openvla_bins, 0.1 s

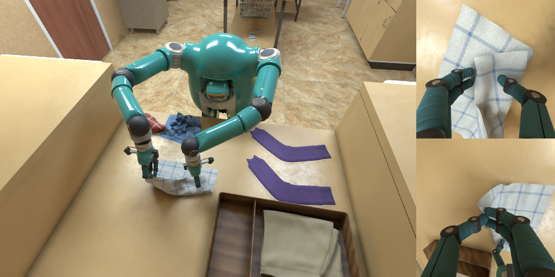R -225 146 861, 2 80 60, 13 -60 79, 0, tips 0 -3 141, 12 6 144, -12 6 145. L -52 182 967, 5 64 76, 22 74 -64, 42, tips 0 30 145, 12 -28 146, -12 -29 147. Base. Camera 878, -5 -64 -77

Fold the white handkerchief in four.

128 128 128 128 128 128 0 128 128 128 128 128 128 128 128 128 128 128 128 128 128 128 85 128 128 128 128 128 128 128 128 128 128 128 128
